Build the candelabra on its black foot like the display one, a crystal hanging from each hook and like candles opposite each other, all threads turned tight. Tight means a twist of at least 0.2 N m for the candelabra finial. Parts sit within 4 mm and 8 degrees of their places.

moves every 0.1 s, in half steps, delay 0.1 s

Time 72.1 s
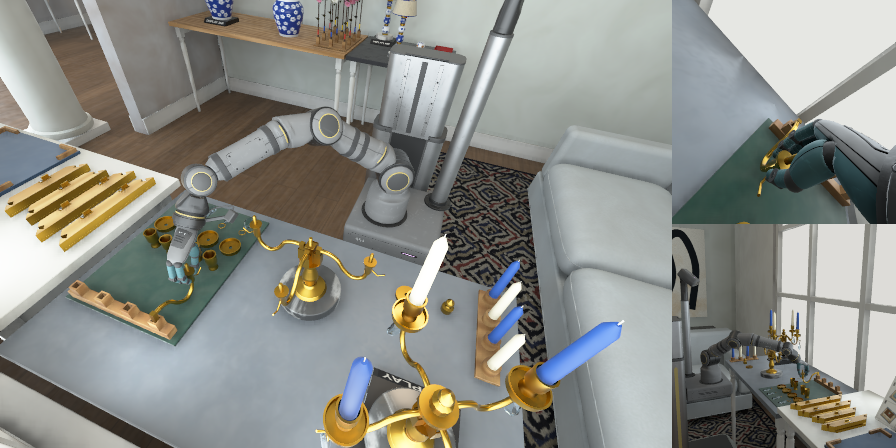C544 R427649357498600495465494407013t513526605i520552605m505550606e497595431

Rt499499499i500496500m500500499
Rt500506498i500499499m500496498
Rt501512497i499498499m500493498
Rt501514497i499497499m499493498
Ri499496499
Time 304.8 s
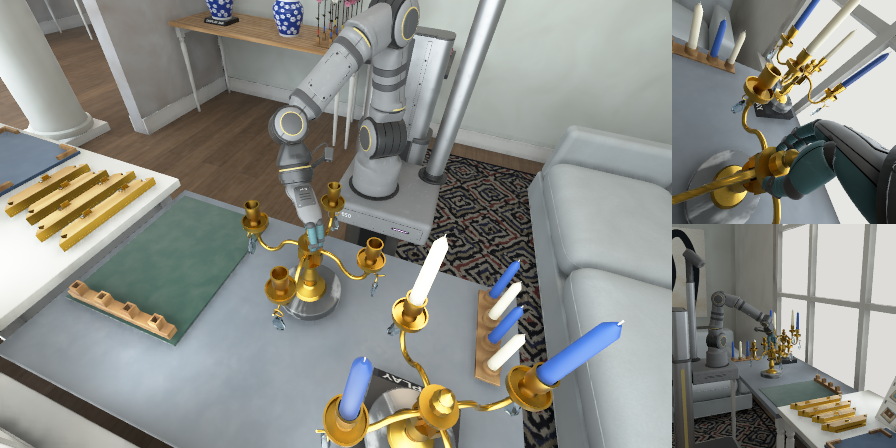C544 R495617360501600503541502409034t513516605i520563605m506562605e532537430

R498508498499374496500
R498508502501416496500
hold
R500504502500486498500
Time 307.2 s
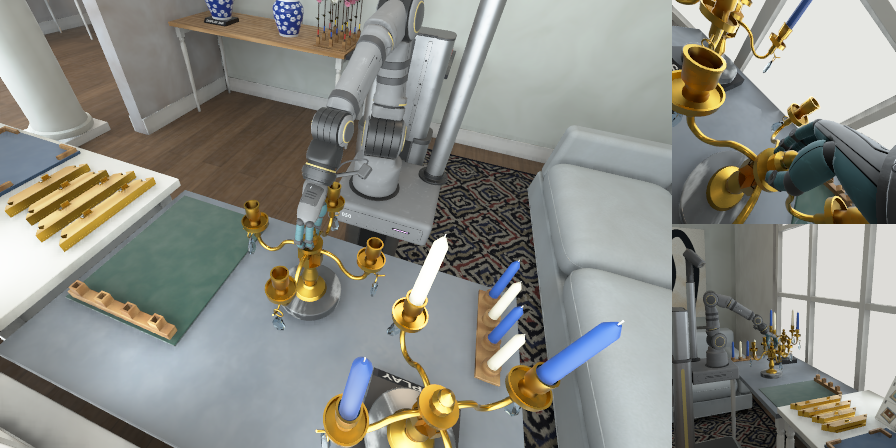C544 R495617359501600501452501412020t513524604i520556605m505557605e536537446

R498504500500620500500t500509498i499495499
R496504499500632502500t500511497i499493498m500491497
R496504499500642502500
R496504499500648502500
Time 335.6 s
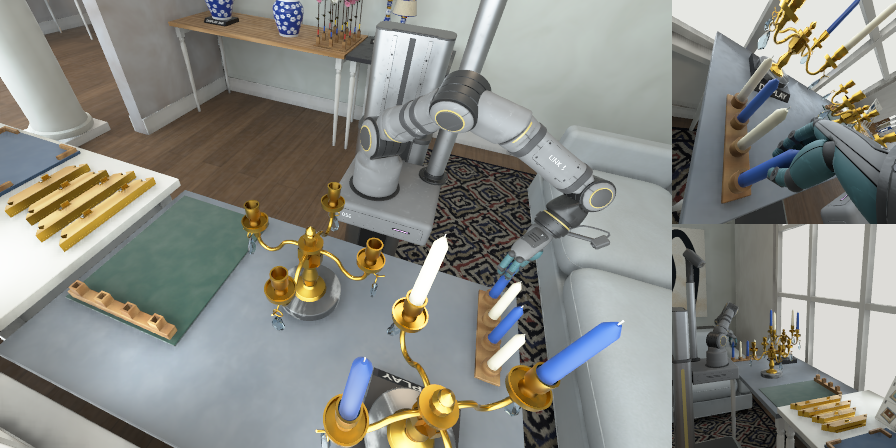C544 R606635357500600500409500458012t513528604i520552605m505552605e560559393

R494448499
R479432489
R459420478
R436410465e447456531
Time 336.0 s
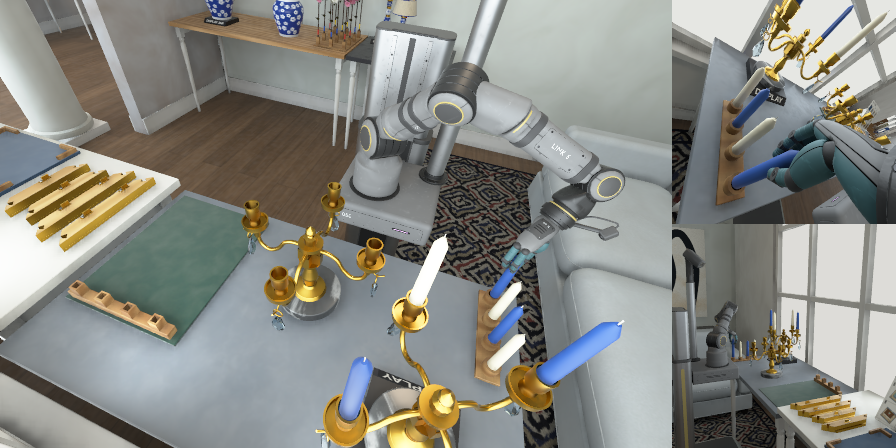C544 R605627357500600500409500458012t513528604i520552605m505552605e558556396

R417406456e440454536
R406404452500498500500e438454542
R400406449500496500500
R396408451500494500500
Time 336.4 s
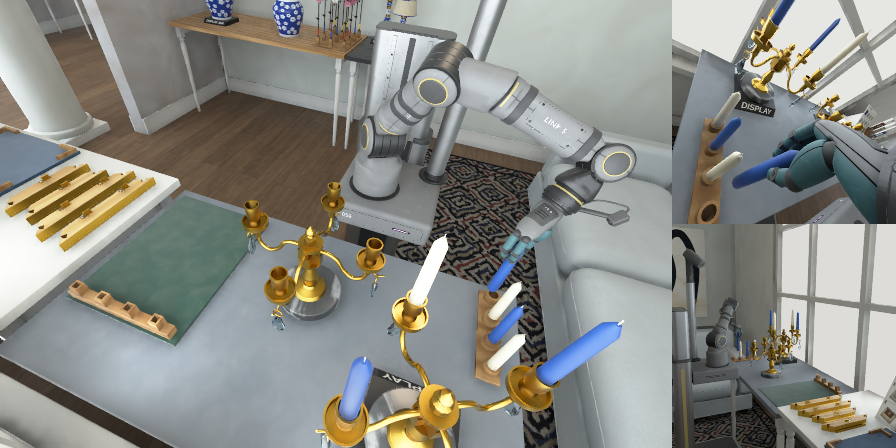C544 R595613351500600500409500458012t513528604i520552605m505552605e550549401

R392412452500494500500
R387414454500494500500
R385416457500494500500
R380420461500492500500
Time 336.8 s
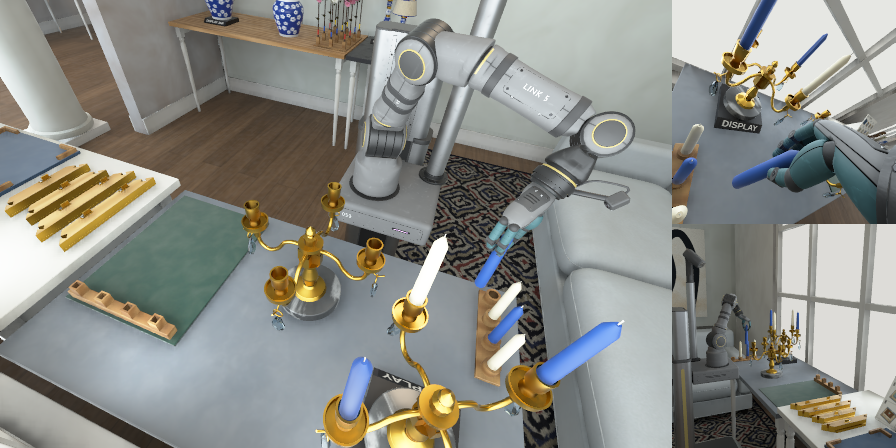C544 R578598343501600500410501455012t513528604i520552605m505552605e542543409

R378424466498490500500
R373430472498490502500
R370436477498488502500
R365444485500488500500
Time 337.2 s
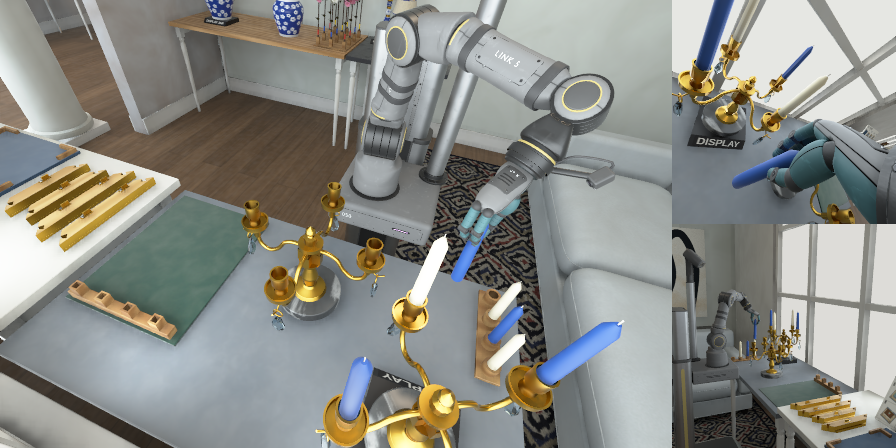C544 R560586337501600500413501451012t513528604i520552605m505552605e538539419

R362450492500486500500
R358456502500486500500
R357462510498486500500
R356468520498484500500
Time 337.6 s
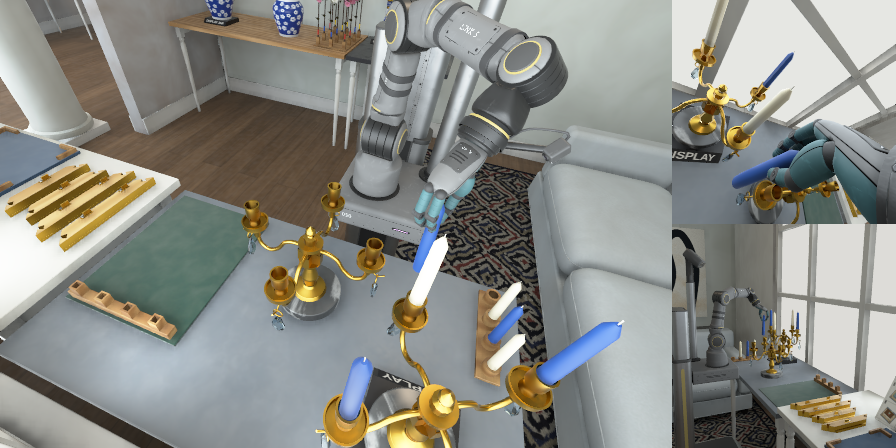C544 R539577335501600500416501445012t513528604i520552605m505552605e539537428

R357472528498484500500
R357476536498482500500
R358478545498482502500
R361482553500482502500
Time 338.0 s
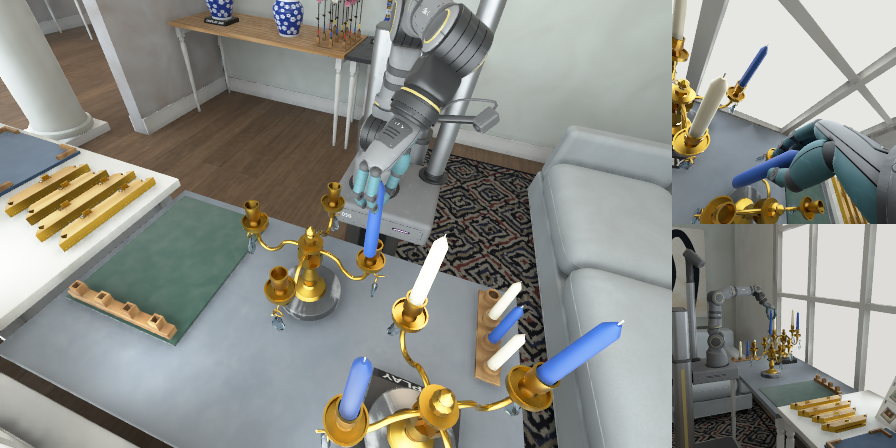C544 R519573338502600499421501439012t513528604i520552605m505552605e541537435

R364486561500482502500
R369490568500482500500
R370492574500480500500
R374494579500480500500
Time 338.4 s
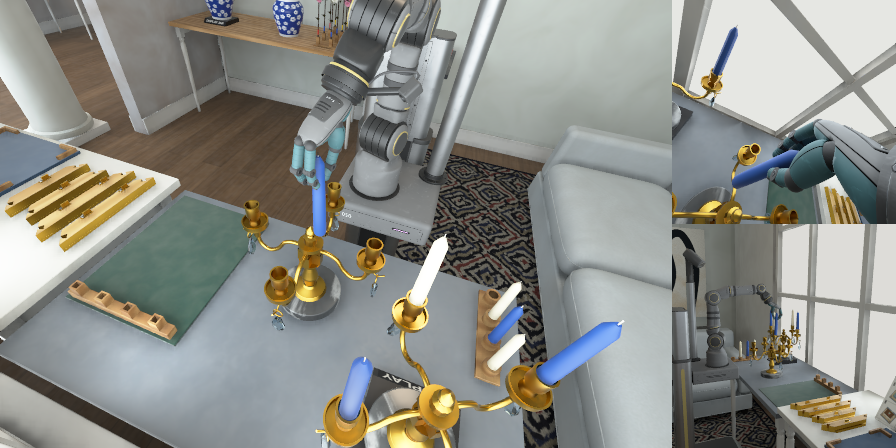C544 R495569347502600499428500431012t513528604i520552605m505552605e542537439

R377500582500480500500
R381508584500482500500
R389518583500482500500
R409532572500484500500
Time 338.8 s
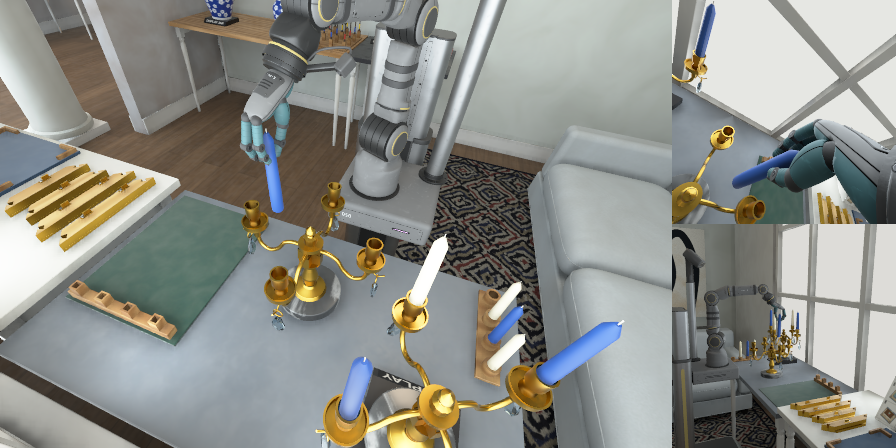C544 R476568360503600498435500424012t513528604i520552605m505552605e540537440

R431542557500488500500
R459538535
R479524517502496500500t502511497
hold
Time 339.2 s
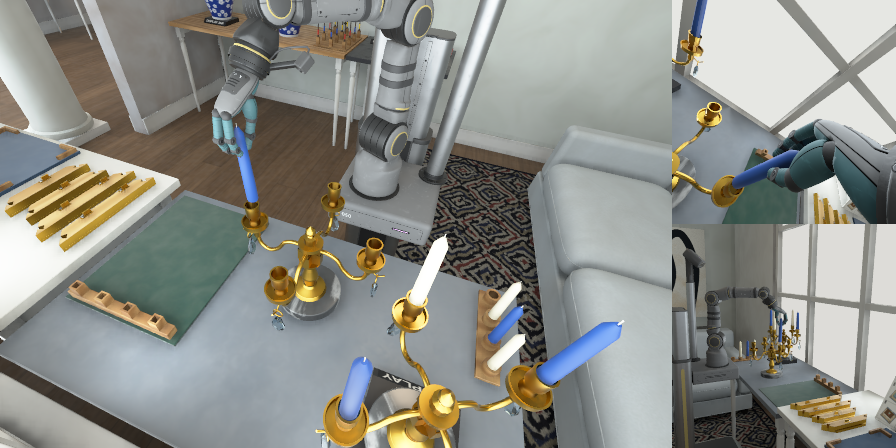C544 R464573370503600498441500419012t513528604i520552605m505552605e538537440

hold
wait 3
R500504498
hold
hold
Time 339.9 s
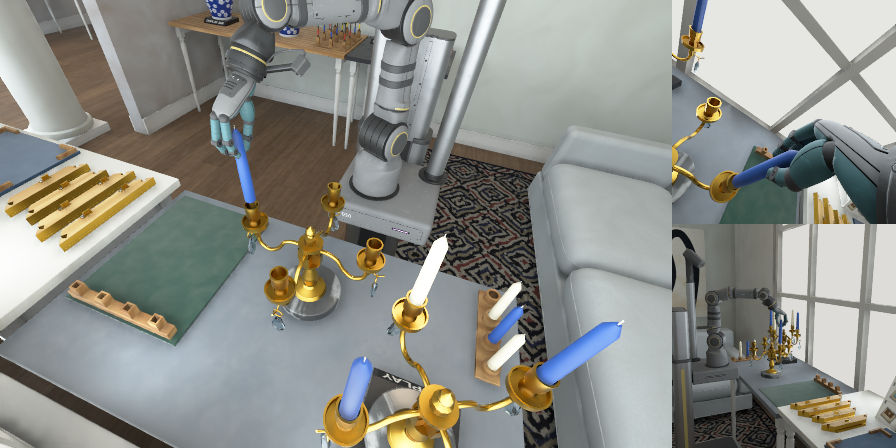C544 R463574371503600499442501419012t513528604i520552605m505552605e538537439

hold
R502508498498500502500
R504514499
R504520499
R502522500498500502500
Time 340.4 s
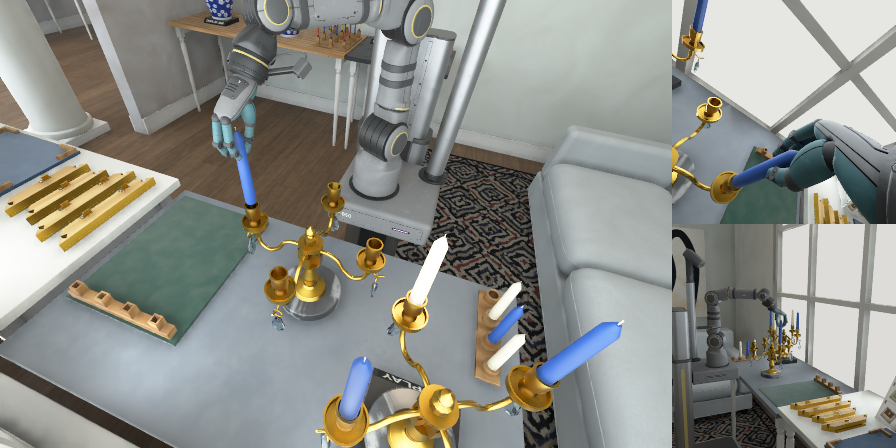C544 R463575371502600498442500419012t513528604i520552605m505552605e538537440

R500528500
R500532500
R500536498
R500536498
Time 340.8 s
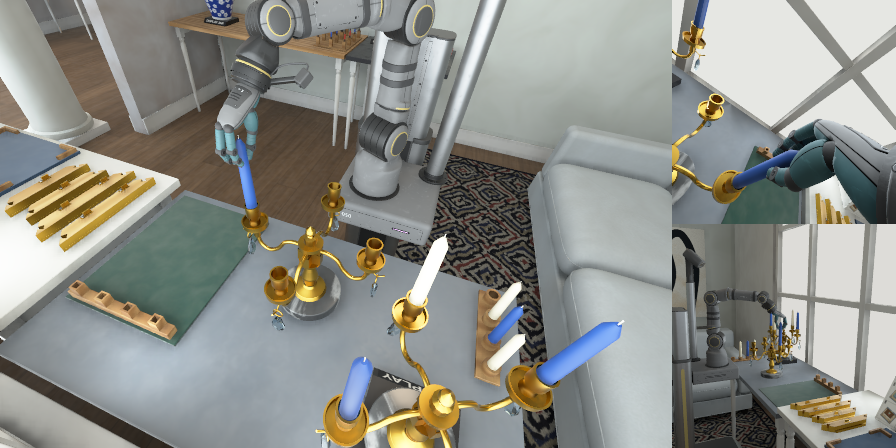C544 R464579371502600498442499419012t513528604i520552605m505552605e539537441

R500528498
hold
hold
R500504500
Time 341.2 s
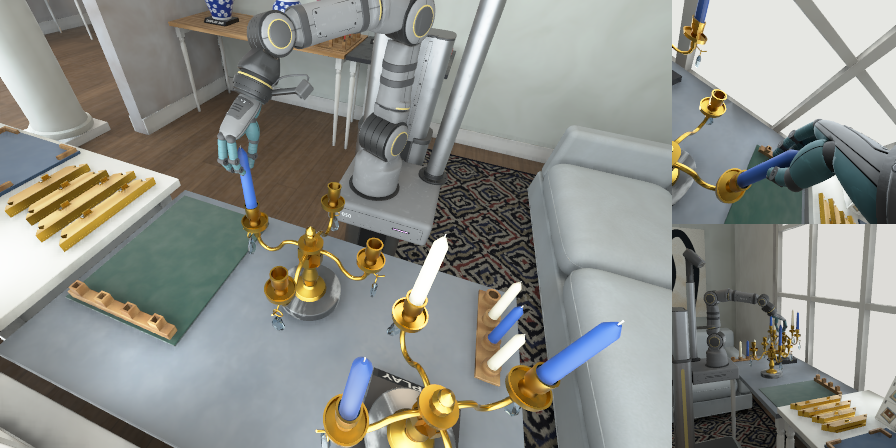C544 R464583371502600498442499419012t513528604i520552605m505552605e539537441

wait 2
Rt500505499i500497500m500497499
Rt499500500i500499500m500499500
Rt500499500i500501500m500501500
R498500498t500499500i500502500m500502500
R498480498t500499500i500503500m500503500
R498454498t500498500i500503500m500503500
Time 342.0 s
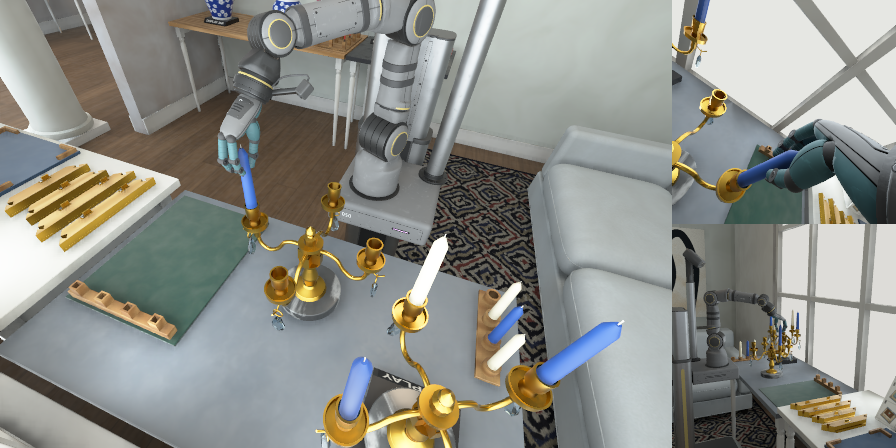C544 R464583371502600498442499419016t513525605i521554605m505554605e539537441

R498428500t500493500i500506500m500507500
R502410498m500505500
R515394496500498500500
R533382493
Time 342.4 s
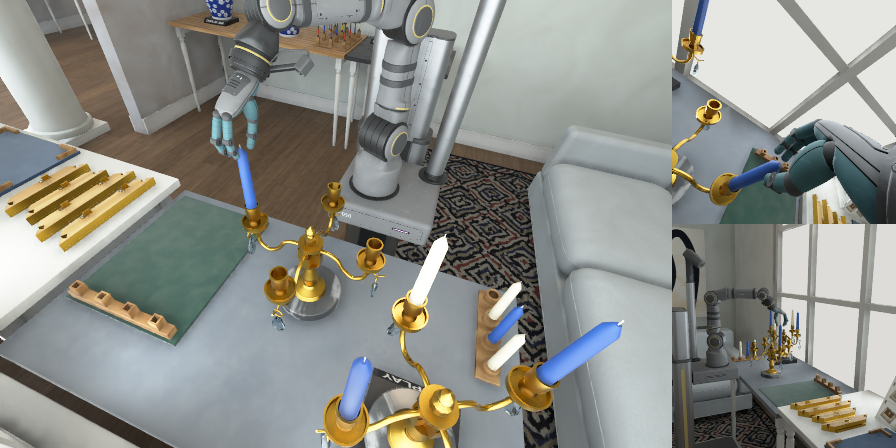C544 R464572371501600497442499419027t513520605i521559605m506560605e539537441

R556378488500496500500
R575378484500496500500
R587384482500496500500
R596388481500496500500
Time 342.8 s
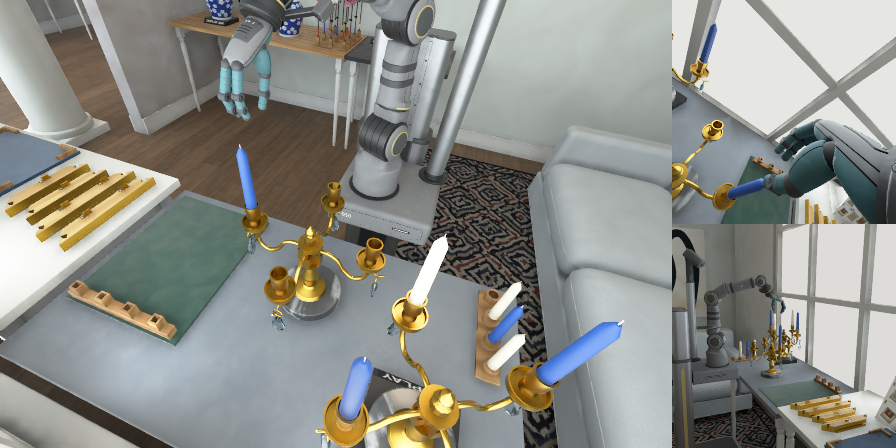C544 R473552369501600498443499418029t513519605i521560605m506560605e539537440

R602394478502494500500
R608400477
R615408476500494498500
R619418474500494498500
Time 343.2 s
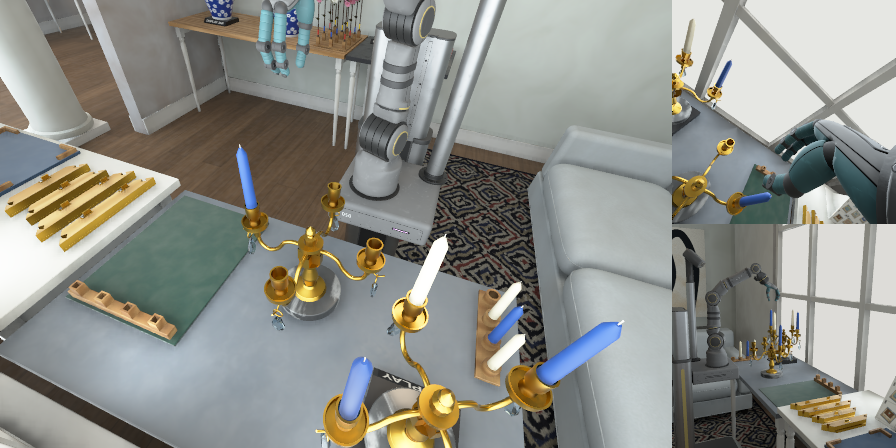C544 R489535365501600498446499416029t513519605i521560605m506560605e539537439

R627428476500494498500
R631438474500494500500
R637454473500494500500
R641470472500494500500
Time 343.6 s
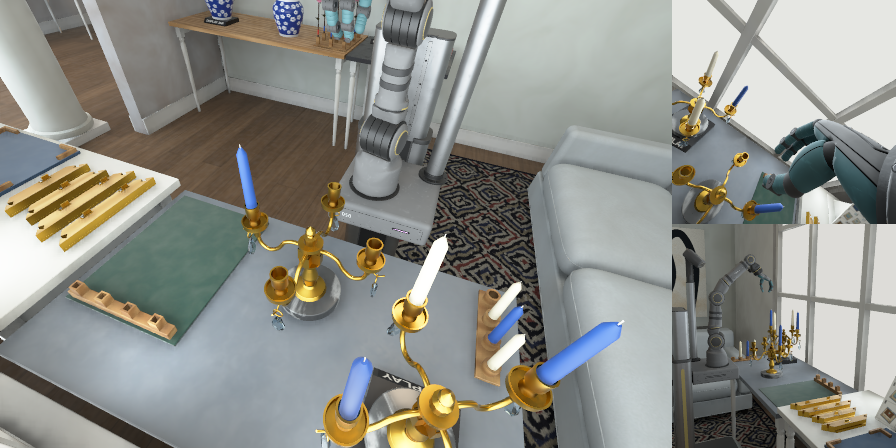C544 R509523362501600499448499414029t513519605i521560605m506560605e538537435

R643490472500494498500
R643506472500494498500
R641526472500494498500
R639544471500494500500
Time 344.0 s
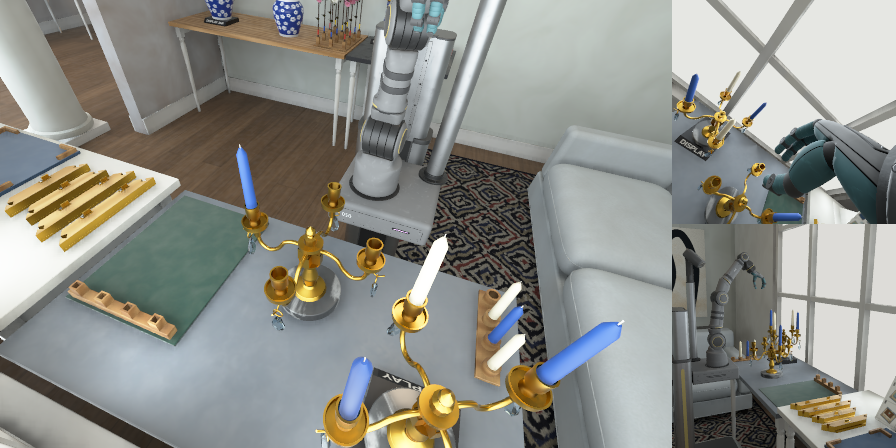C544 R531520357501600499451499413029t513519605i521560605m506560605e538537430

R635562473500494500500
R629576476500492500500
R620588477
R612598478500492498500
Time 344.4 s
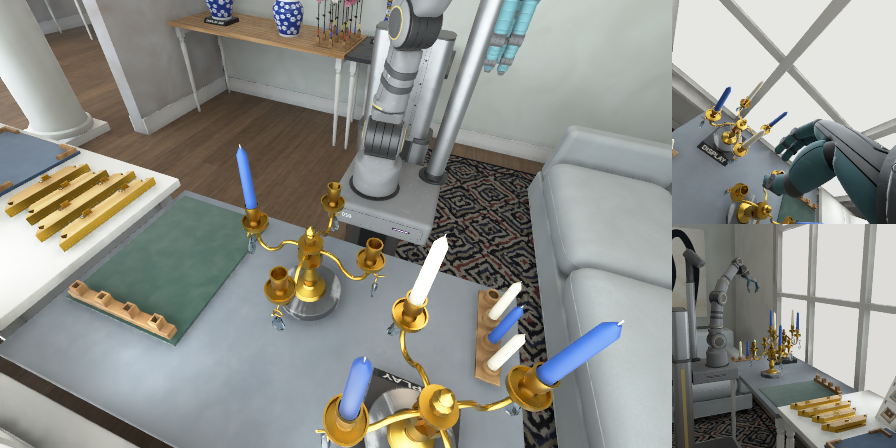C544 R553529353501600499454499411029t513519605i521560605m506560605e540537431

R606606479
R602612480500492498500
R593618483500494500500
R589622482500494500500
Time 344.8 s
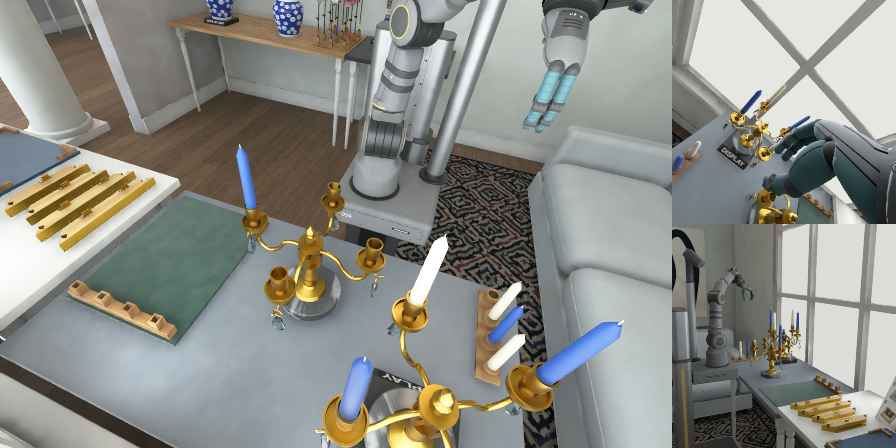C544 R570545349501600499457500410029t513519605i521560605m506560605e542537433

R583628484500494500500
R577630485500494500500
R573634486500494498500
R567636485500494498500
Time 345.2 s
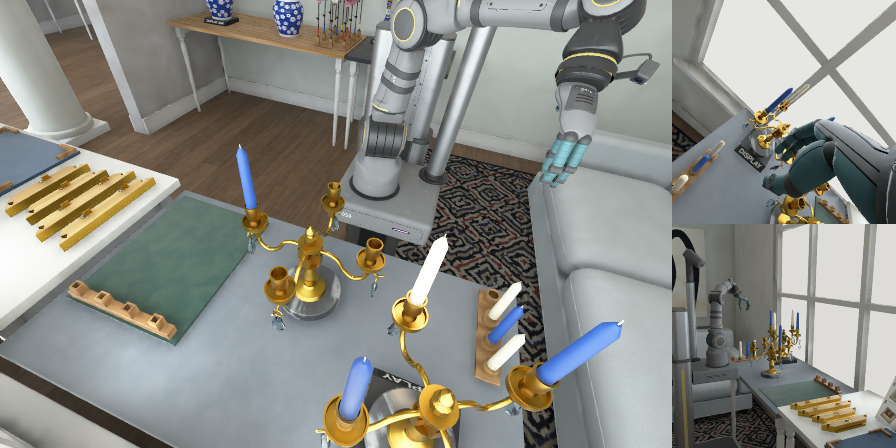C544 R584564347500600499459500409029t513519605i521560605m506560605e543537432

R562638487500494498500
R556640488500494500500e502512444
R550644491500494500500
R544646492500494500500
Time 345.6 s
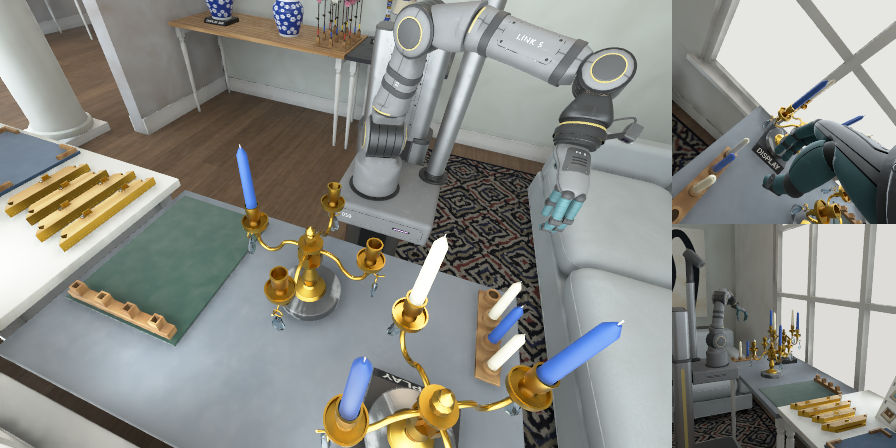C544 R594586345500600500462500407029t513519605i521560605m506560605e543538425

R535646493
R531646494500496498500
R521634495500496498500
R512616498
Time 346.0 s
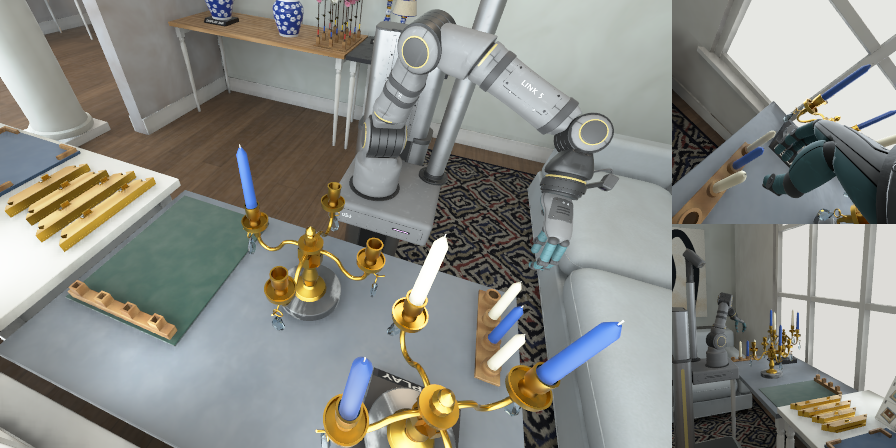C544 R600609344500600500464500407029t513519605i521560605m506560605e545541415

R504580499
R500544500500498500500
hold
hold
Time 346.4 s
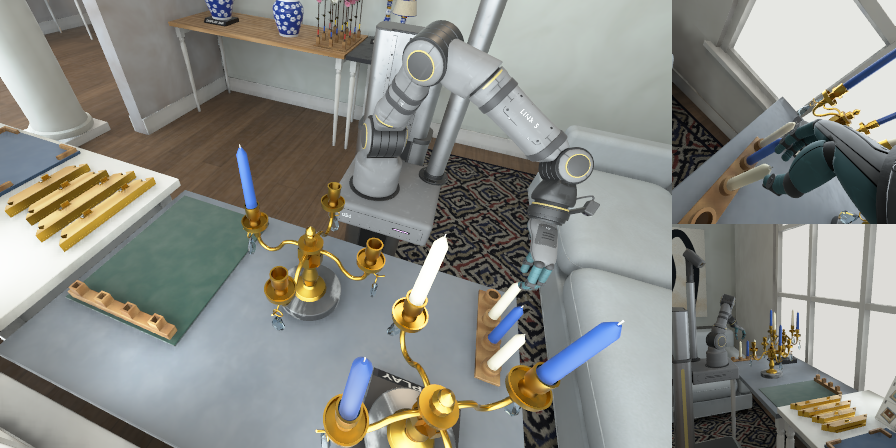C544 R601621343500600500466500406029t513519605i521560605m506560605e547544408

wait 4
R496500501
hold
hold
hold
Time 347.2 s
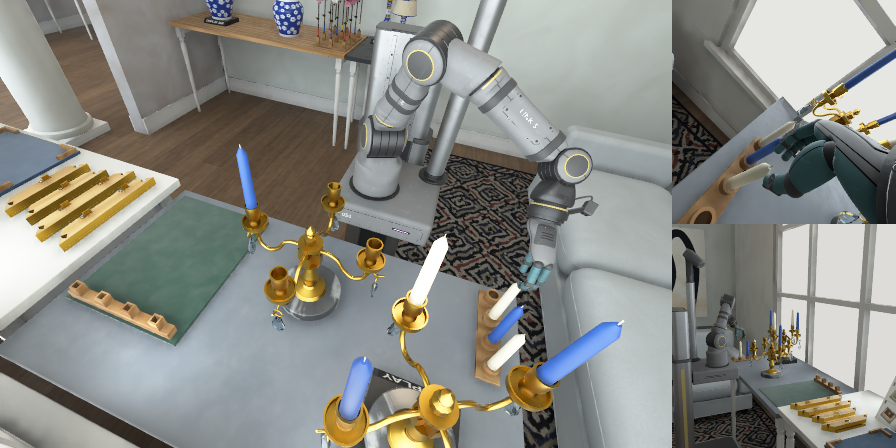C544 R601621344500600500466500406029t513519605i521560605m506560605e547544409

hold
R498526498
R499550496
R499568496
R499570496
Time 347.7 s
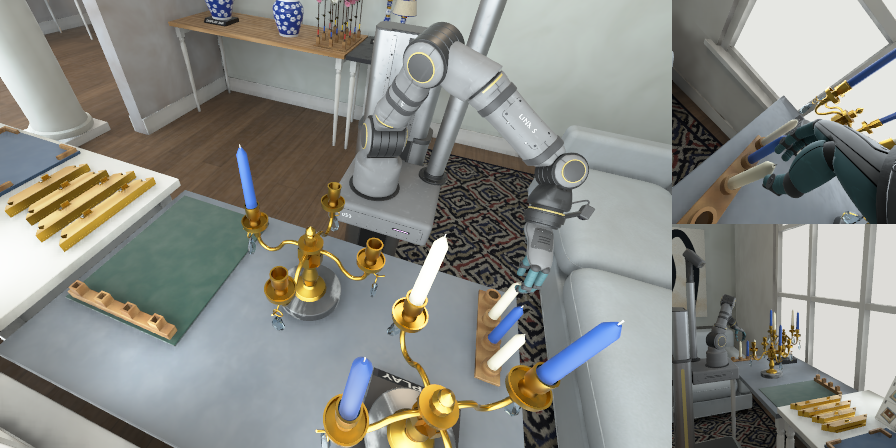C544 R601625343500600500466500406029t513519605i521560605m506560605e547545407

R498562500
R498550500
R498534500
R498518500
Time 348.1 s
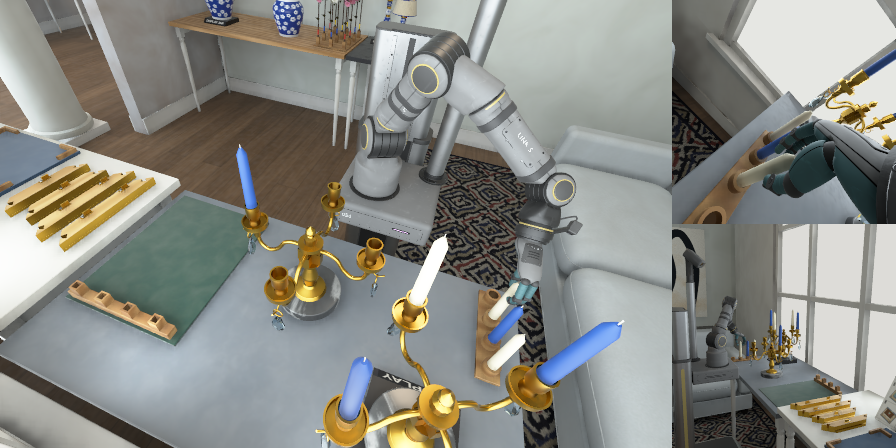C544 R601634343500600500466500406029t513519605i521560605m506560605e549548403

hold
hold
hold
Rt500507500i499494500m500495500
hold
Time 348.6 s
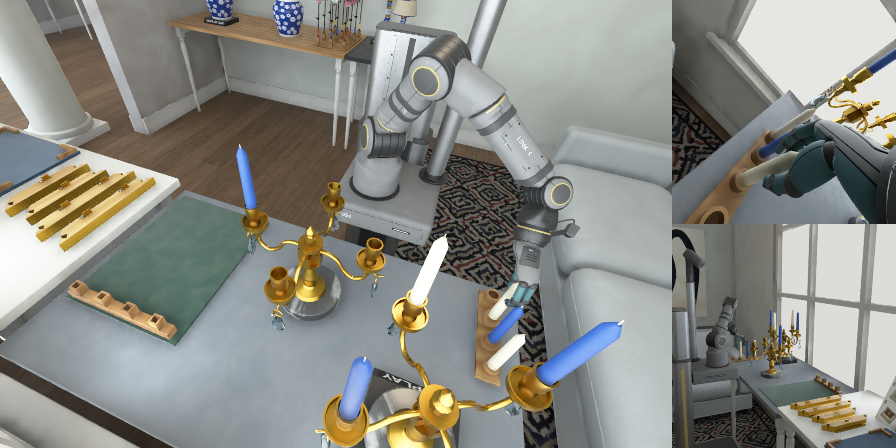C544 R601635343500600500466500406029t513519605i521560605m506560605e549548402

Rt500507500i500494500m500495500
Rt500506500i500494500m500495500
Rt500506500i500494500m500495500
Rt500501500i500494500m500494500
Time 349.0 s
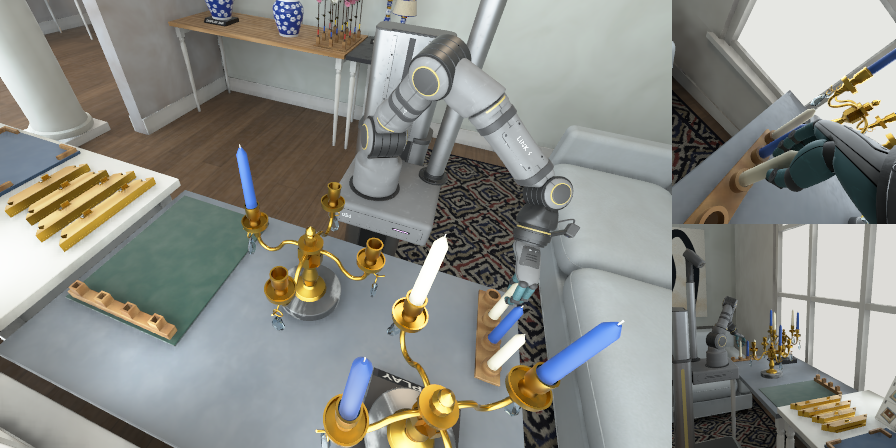C544 R601635343500600500466500406014t513526605i520552606m506554606e549548402

Rt500505498i500498499m500498499
Rt501510497i499497498m500498498
Rt501515495i499496498m500497497
Rt501513496m499495498
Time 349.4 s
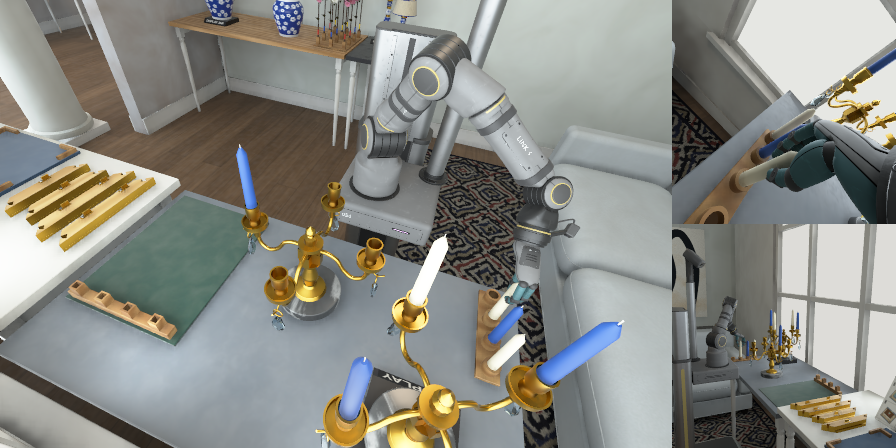C544 R601635343500600500466500406012t513527605i520551605m506553605e549548402

Ri499494498
Rm499494498
R498494500
R498482500
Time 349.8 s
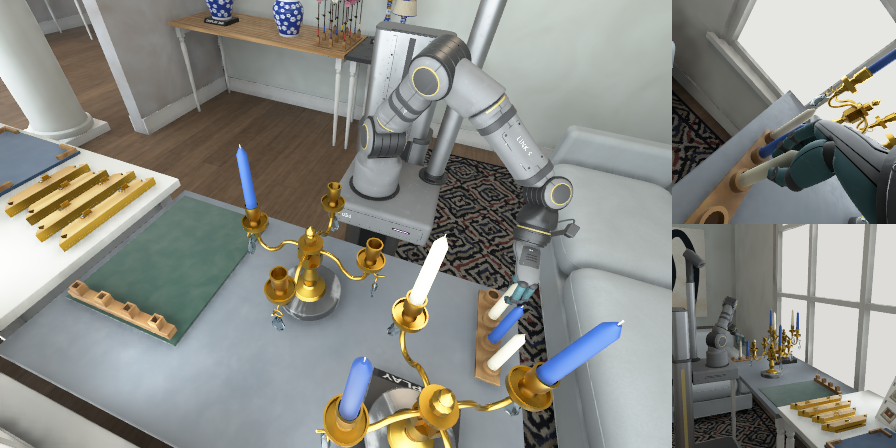C544 R601635343500600500466500406011t513528604i520551605m505553605e549548402

R498464500
R496450499500502500500e485484520
R484434498500504500500
R464416495500506500500
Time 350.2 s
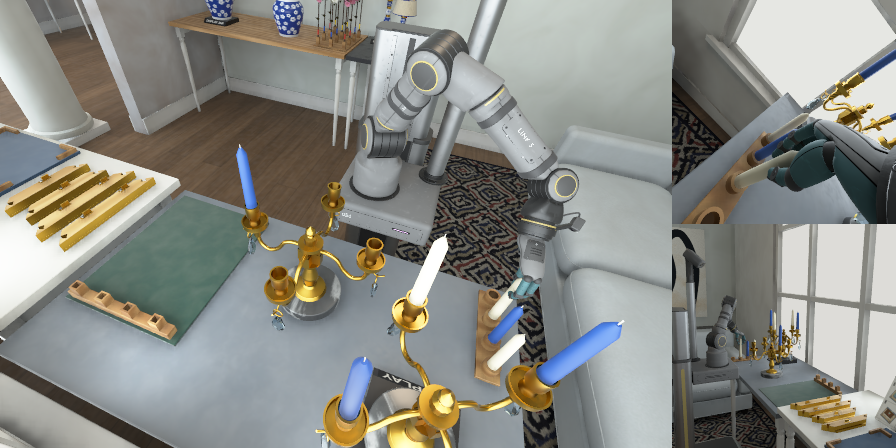C544 R601631343500600500466500406011t513528604i520551605m505553605e548547404

R441402492500510500500
R419394490500512500500
R403392488502514500500
R393394487502516500500
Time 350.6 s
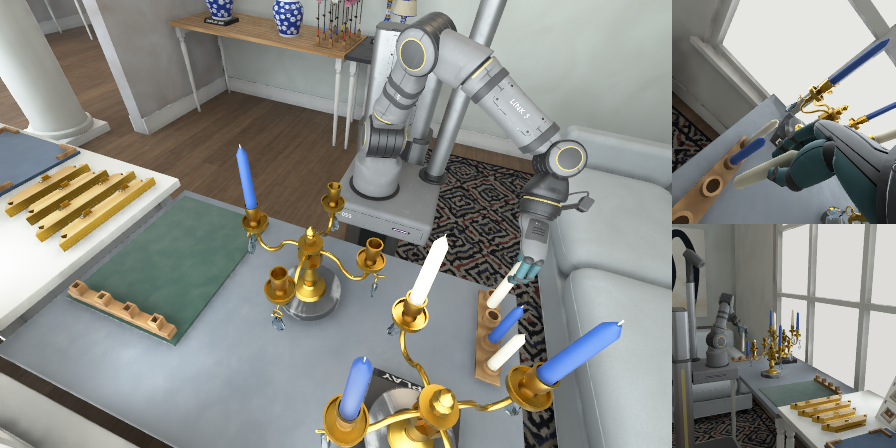C544 R592614342500600500461500408011t513528604i520551605m505553605e544542413

R387396486502516500500
R381402485502518500500
R375408486502518500500
R371416484502520500500
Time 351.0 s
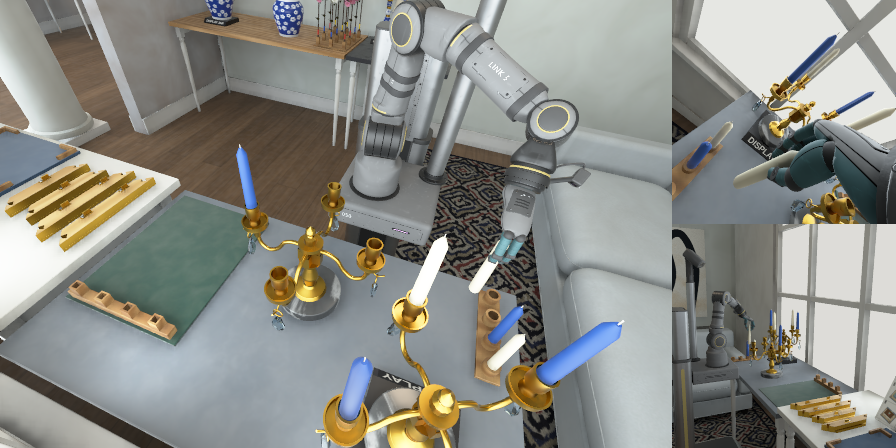C544 R575598340500600501453501412011t513528604i520551605m505553605e541538427

R365424483500520500500
R361434482500520502500
R357442482500520502500
R353450483502518502500
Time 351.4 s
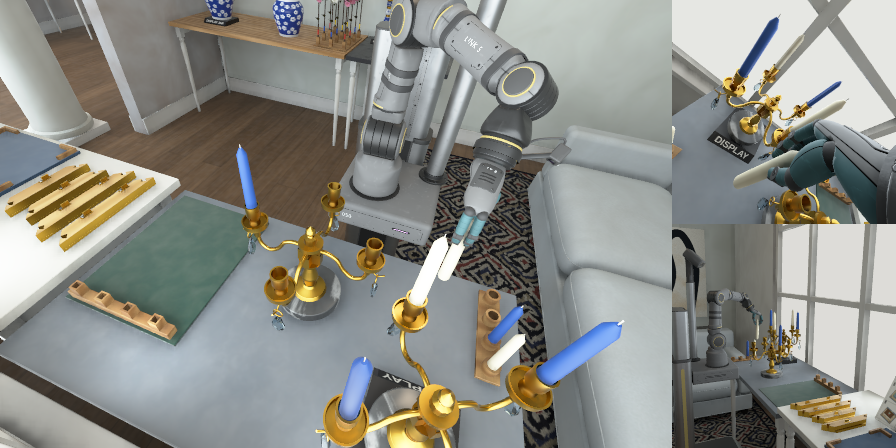C544 R554586337501600501444501417011t513528604i520551605m505553605e542537434

R351458481502518500500
R349462483502518500500
R349468481502520500500
R347470482502520500500
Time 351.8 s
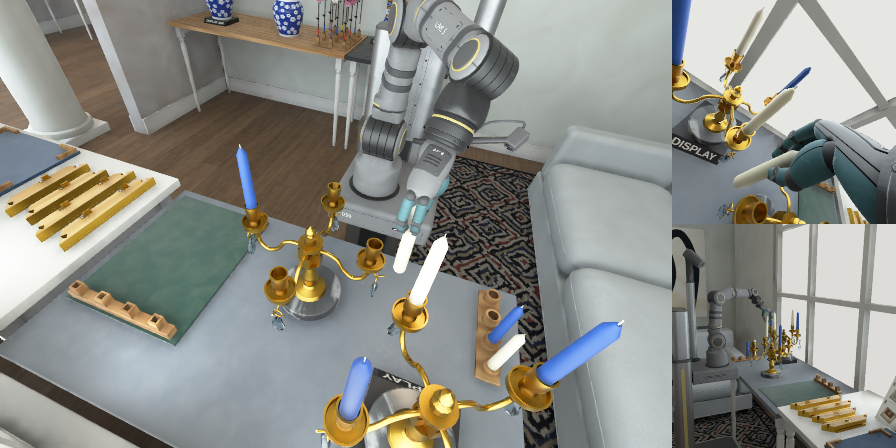C544 R531578334501600502436502423011t513528604i520551605m505553605e540537434

R347472480500518500500
R347474482500518500500
R347476482500516502500
R349480483500516502500
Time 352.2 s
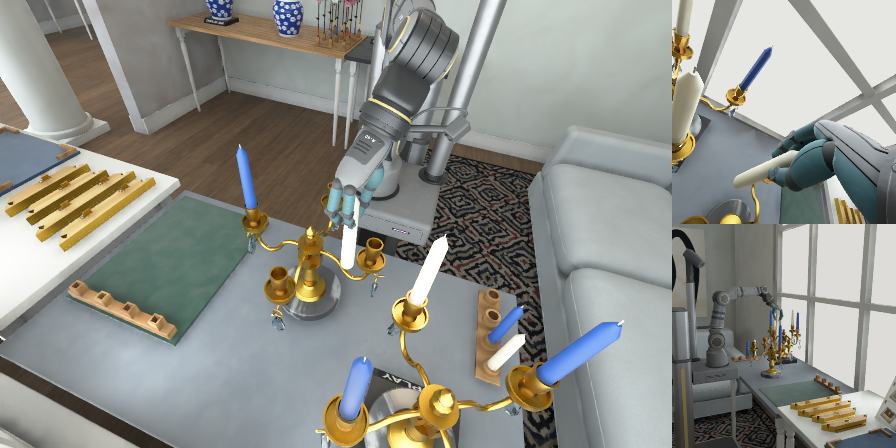C544 R510574331501600503429503429011t513528604i520551605m505553605e536537428

R361492482500514502500
R383510485500510500500
R417520490500506500500
R452520495500504500500
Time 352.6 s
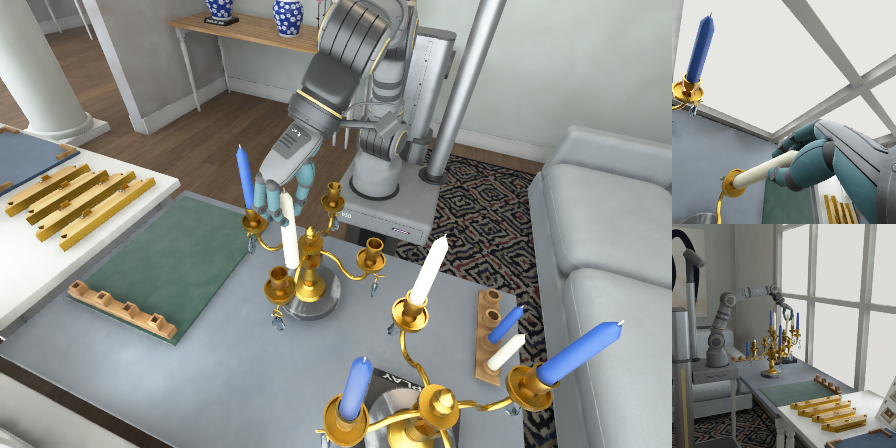C544 R486572328501600503424503435011t513528604i520551605m505553605e529539420

hold
hold
hold
hold
hold
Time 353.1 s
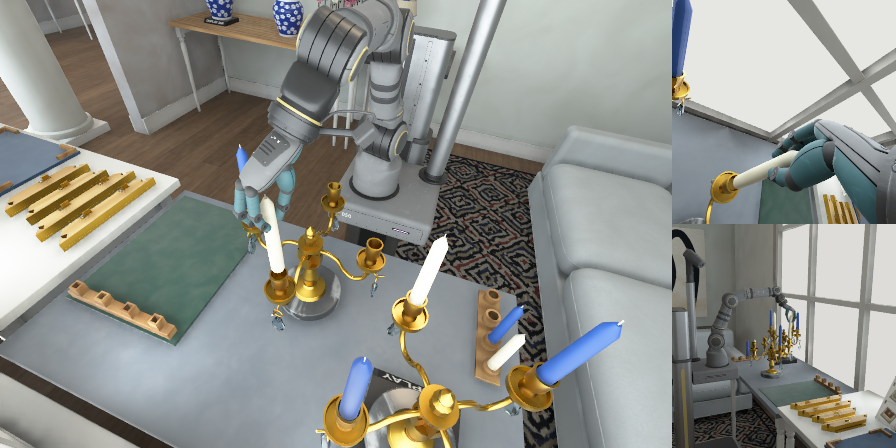C544 R482574328501600503423503436011t513528604i520551605m505553605e526540418

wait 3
R504510501500500502500
R506518501499500504500
R506524501t502511497i498493498m501494497
R502526502499500504500
R500530502
